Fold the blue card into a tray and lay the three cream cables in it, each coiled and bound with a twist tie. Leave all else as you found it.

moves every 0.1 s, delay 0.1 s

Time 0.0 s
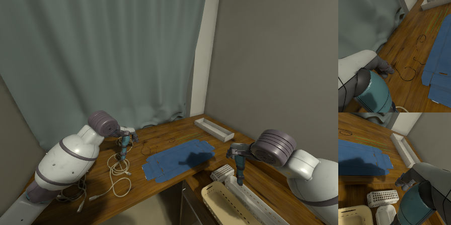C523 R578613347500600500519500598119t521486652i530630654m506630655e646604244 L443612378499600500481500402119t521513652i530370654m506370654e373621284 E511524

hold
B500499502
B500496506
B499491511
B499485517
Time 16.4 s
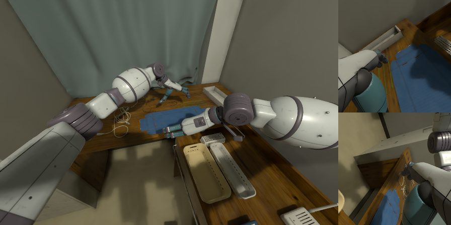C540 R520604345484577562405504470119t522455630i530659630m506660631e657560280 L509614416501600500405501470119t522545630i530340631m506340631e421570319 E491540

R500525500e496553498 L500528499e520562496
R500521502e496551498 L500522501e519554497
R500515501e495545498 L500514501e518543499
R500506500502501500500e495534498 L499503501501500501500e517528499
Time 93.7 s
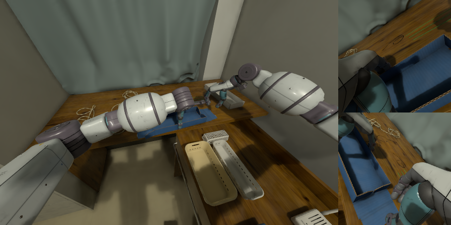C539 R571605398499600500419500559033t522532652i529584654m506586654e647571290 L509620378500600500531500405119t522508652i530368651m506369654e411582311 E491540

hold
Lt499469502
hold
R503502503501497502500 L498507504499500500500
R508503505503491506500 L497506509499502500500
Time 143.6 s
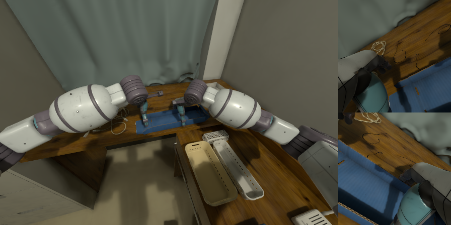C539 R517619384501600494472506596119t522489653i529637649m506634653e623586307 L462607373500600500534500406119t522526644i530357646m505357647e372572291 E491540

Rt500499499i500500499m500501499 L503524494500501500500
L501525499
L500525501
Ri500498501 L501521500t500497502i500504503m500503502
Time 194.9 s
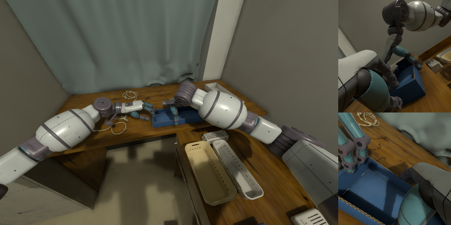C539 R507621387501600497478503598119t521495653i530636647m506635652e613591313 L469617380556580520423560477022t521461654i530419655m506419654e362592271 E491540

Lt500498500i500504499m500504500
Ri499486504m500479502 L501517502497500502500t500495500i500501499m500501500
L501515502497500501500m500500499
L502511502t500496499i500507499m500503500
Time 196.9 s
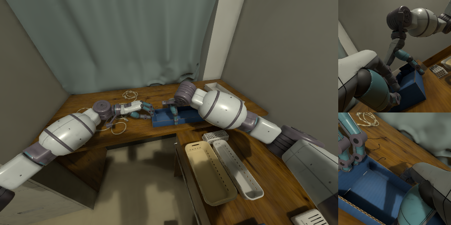C539 R507621387501600497479503598119t522495653i530637647m506635652e613591312 L470616380564574520429567478005t522451652i529428654m506424654e365598268 E491540

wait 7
Rt501517502i499492502m500485502
Rt500504501i500498501m500496501
Rt500499500i500501500m500501500
hold
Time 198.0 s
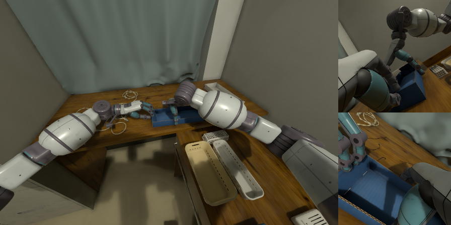C539 R507621387501600497479503598119t521494653i530638646m506636652e613591312 L470616380564574521429567478006t522452652i529428654m506424654e364597268 E491540

Rt501500500i500500499m500500499
Ri500500499m500500499
Rt500498500i500503497m500503497
Rt500492499i500511492m500507495
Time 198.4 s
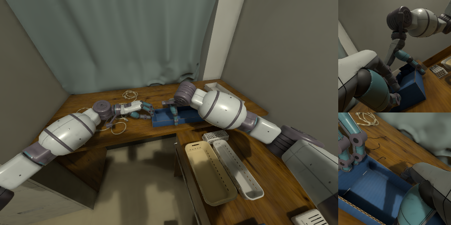C539 R507621387501600497479503598119t522492652i530640645m506638651e613591312 L470616380564574520429567478006t522452652i529428654m506424654e364597268 E491540

Rt500484495i500518486m500510491
Rt500478490i500517487m500510492
Rt503477485i500510492m500510492
Rt502488491m500505496
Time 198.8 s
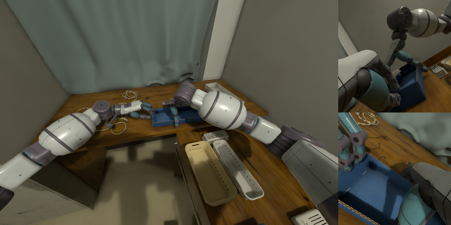C539 R507622387501600497480503598119t522473646i530658631m506648642e613591312 L470616380564574520429567478006t522452652i529428654m506424654e364597268 E491540

Rt498499497m500501499
Rt497504502m500498502
Rt498503502m500497502
Rm500497503
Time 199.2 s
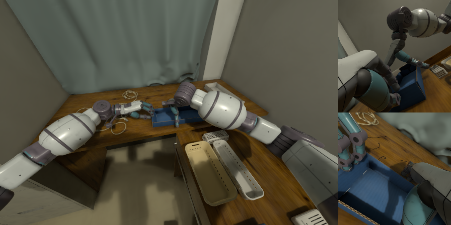C539 R507622387501600497480503598119t521467640i530659630m506651641e613591312 L470616380564574520429567478006t522452652i529428654m506424654e364597268 E491540

Ri500499501
Ri500498502m500499501
Ri500498503
Ri500497503
Ri500497503
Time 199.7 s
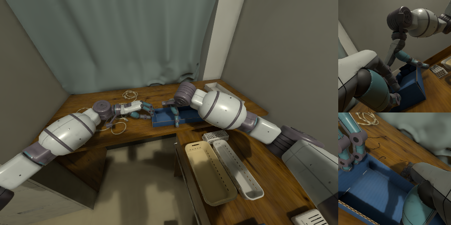C539 R507622387501600497480503598119t521468641i530658632m506648643e613591312 L470616380564574520429567478006t522452652i529428654m506424654e364597268 E491540

Ri500497503
Ri500497503
Ri500497503
Ri500497503
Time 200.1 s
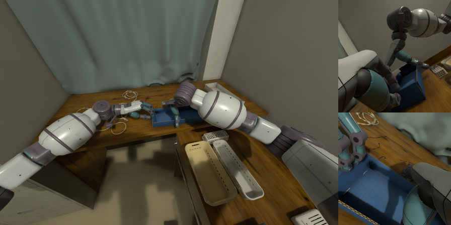C539 R507622387501600497480503598119t522468641i530655636m506648643e613591312 L470616380564574520429567478006t522452652i529428654m506424654e364597268 E491540

Ri500497503
Ri500497502
Ri500497502
Ri500497502
Ri500498502
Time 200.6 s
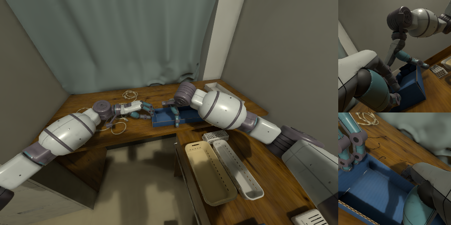C539 R507622387501600497480503598119t522468641i530650640m506648643e613591312 L470616380564574520429567478006t522452652i529428654m506424654e364597268 E491540

hold
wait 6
R500498501
R500493501
R500486501
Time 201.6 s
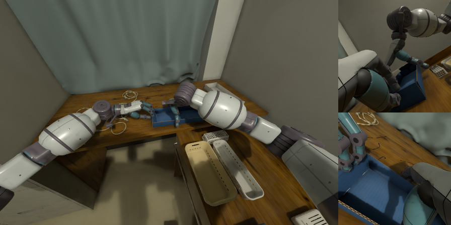C539 R507621387501600497480503598119t521468641i530648641m506648643e613591312 L470616380564574520429567478006t522452652i529428654m506424654e364597268 E491540

R500480501
R500475501500500501500e501488505
R499474501501499503500e503489503
R497479501502498507500e507495498
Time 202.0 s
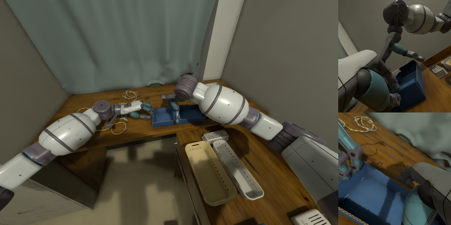C539 R507612387500600497479503598119t521468641i530648641m506648643e613588314 L470617380564574520429567478006t522452652i529428654m506424654e364597268 E491540

R495488501503498511500
R493495501504497515500
R491499501504496517500
R491502501505495518500
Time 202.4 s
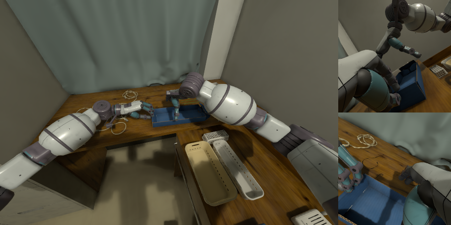C539 R504607387483599502476494597119t521468641i530648641m506648643e617588311 L470616380564574520429567478006t522452652i529428654m506424654e364597268 E491540

R490502501505495519500
R491503501505496519500
R492502501505497517500
R495502501503498510500
